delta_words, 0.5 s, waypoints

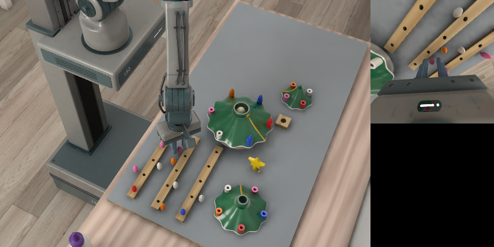R -15 1110 713, 0 100 0, -90 0 -43, 23. Base. Camera 1155, 0 81 58, 100 0 0

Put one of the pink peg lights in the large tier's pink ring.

R down 8 away 1 tipaway 0 close 14 B500500500
